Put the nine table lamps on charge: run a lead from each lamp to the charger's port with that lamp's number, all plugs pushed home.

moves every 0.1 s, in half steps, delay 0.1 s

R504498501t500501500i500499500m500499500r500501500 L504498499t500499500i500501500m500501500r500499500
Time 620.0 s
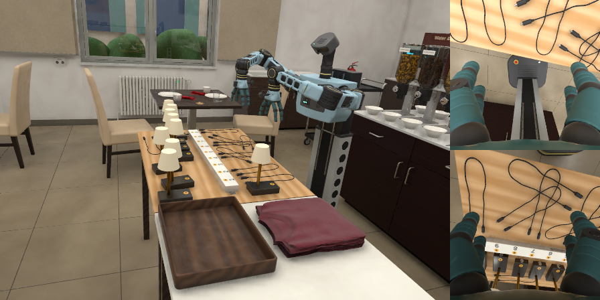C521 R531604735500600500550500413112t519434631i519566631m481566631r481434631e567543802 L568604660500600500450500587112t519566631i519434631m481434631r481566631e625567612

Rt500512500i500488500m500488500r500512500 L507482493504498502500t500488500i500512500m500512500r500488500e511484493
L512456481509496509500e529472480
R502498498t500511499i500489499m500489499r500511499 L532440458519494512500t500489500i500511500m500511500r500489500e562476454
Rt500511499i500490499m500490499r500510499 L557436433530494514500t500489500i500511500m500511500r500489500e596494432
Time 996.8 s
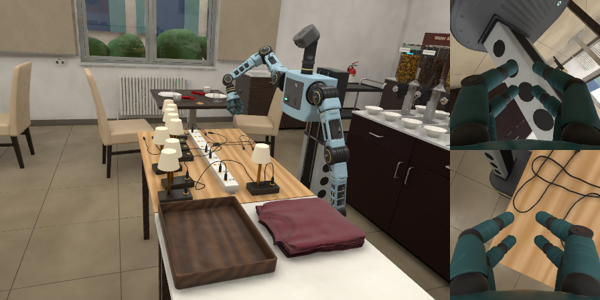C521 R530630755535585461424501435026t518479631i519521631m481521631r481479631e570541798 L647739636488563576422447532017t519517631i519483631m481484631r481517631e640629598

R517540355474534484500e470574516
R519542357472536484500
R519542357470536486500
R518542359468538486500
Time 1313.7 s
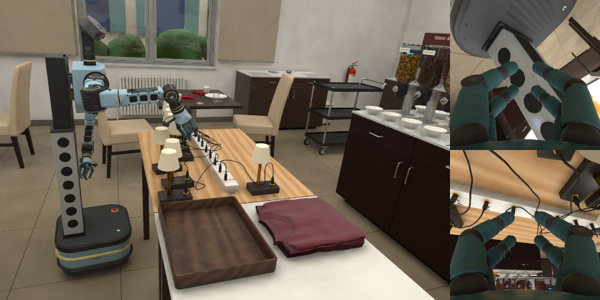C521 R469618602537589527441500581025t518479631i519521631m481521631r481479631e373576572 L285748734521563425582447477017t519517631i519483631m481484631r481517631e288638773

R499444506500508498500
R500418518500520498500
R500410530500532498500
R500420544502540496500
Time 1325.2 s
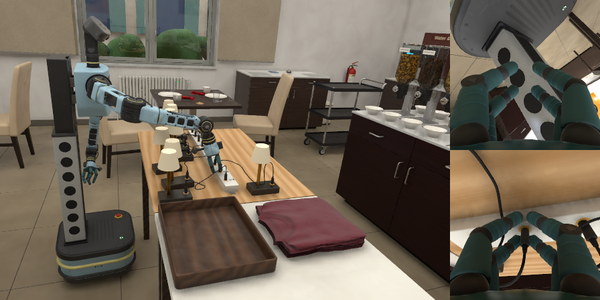C521 R502653591529596504487500599003t518490631i519510631m481511631r481489631e411586574 L297748718518563425581447475017t519517631i519483631m481484631r481517631e301638758

Rm500488495
hold
hold
R496498501t500488500i500512500m500501497r500499497
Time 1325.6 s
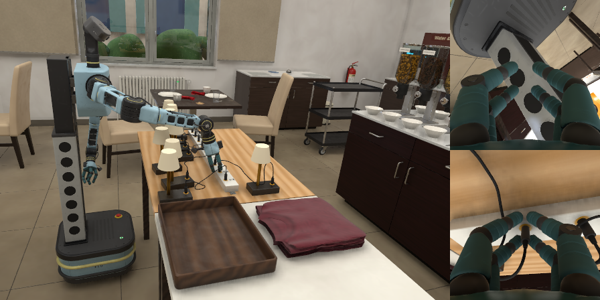C521 R502652591529596504487500599003t518490631i519510631m481510631r481491631e411585574 L297748718518563425581447475017t519517631i519483631m481484631r481517631e301638758

R496500501t500483500i500517500m500509497r500490497
Rm500512498r500487498
Rm500513499r500486499
R496496499m500510501r500490501
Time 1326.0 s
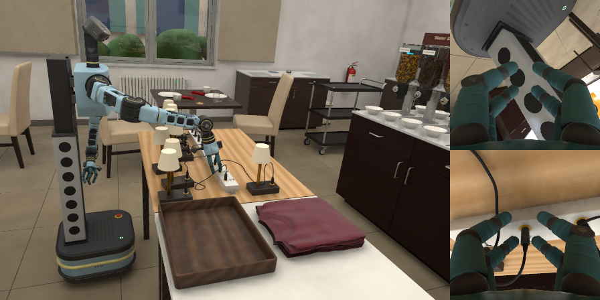C521 R501652591529596504487500599035t518474631i519525631m481521629r481480629e411586574 L297748718518563425581447475017t519517631i519483631m481484631r481517631e301638758

R496488499m500506502r500493502
R490468499
R484446498
R476422497
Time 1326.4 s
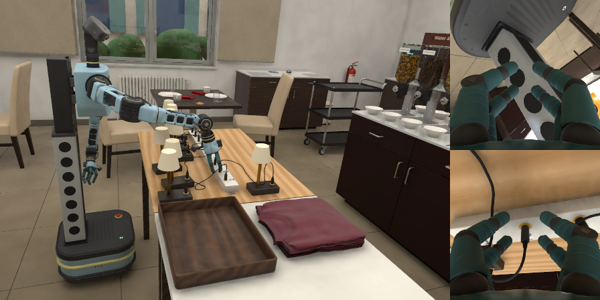C521 R501650591529596504487500599037t518473631i519527631m481527631r481473630e411585573 L297748718518563425581447475017t519517631i519483631m481484631r481517631e301638758

R470406498500498498500
R453408506501498490500
R438420514503496480500t500505500i500494500m500495500r500504500
R429428519505494476500
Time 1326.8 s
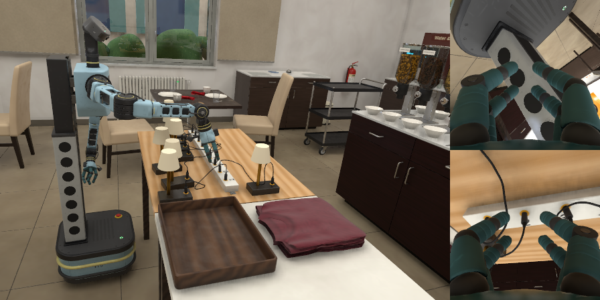C521 R496637591532595504486500599037t518473631i519527631m481527631r481473631e406581568 L297748718518563425581447475017t519517631i519483631m481484631r481517631e301638758

R433432520505494478500t500505500m500495500r500504500
R450448516504496484500t500502500m500499500r500501500
R466466512504496488500t500505499i500493498m500493499r500507499
Rt500501500i500500499m500499500r500502500
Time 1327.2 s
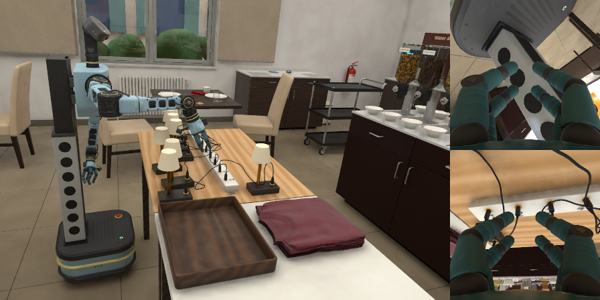C521 R486626594544590507484500599024t518480631i519520631m481521631r481477631e392577559 L297748718518563425581447475017t519517631i519483631m481484631r481517631e301638758

R492492503t500499500i500501500
hold
Rt500499500
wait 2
R498470502500502500500
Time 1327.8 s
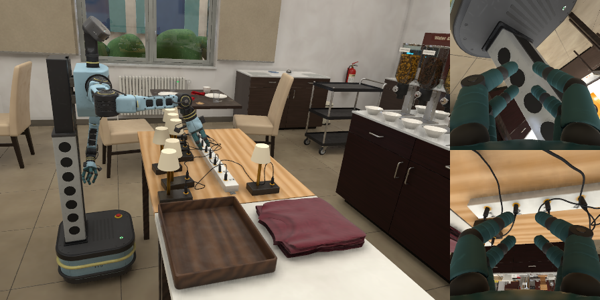C521 R485626594545589508483500598025t518479631i519521631m481521631r481479631e391577558 L297748718518563425581447475017t519517631i519483631m481484631r481517631e301638758

R495442505500502502500
R486410516499504506500
R472394531499508510500
R450398556498512514500
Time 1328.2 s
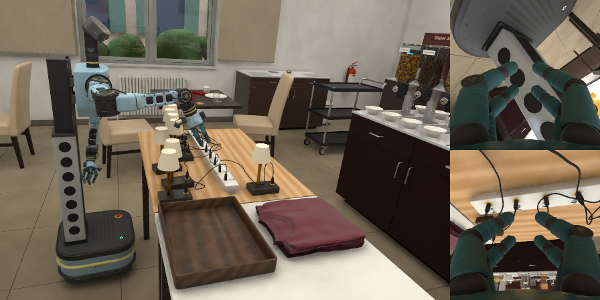C521 R484617595543590507484500599025t518479631i519521631m481521631r481479631e392576559 L297748718518563425581447475017t519517631i519483631m481484631r481517631e301638758

R431412578498516518500t500494500i500507500m500507500r500494500
R422418589497516520500t500483500i500517500m500517500r500483500
R422414589498516518500i500516500
R433406578498514516500e550480537
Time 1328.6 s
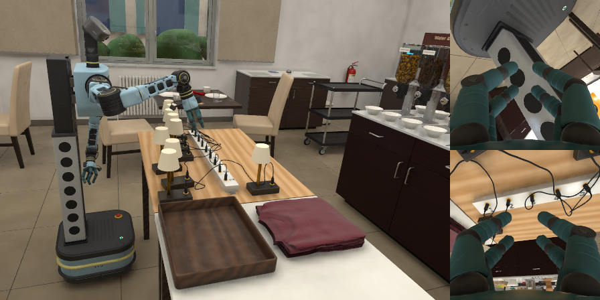C521 R474602607536593503492499600045t518468631i519530631m481530631r481470631e398575562 L297748718518563425581447475017t519517631i519483631m481484631r481517631e301638758

R445404564498512516500r500495500
R460418545498510514500
R472440531498508512500
R484466518
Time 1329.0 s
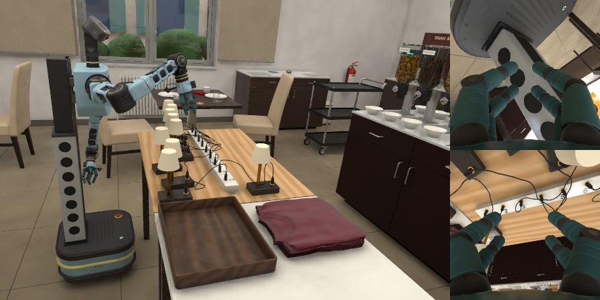C521 R466589616529596500499500600059t518462631i519537631m481537631r481462631e405572568 L297748718518563425581447475017t519517631i519483631m481484631r481517631e301638757

R491484509
hold
hold
hold
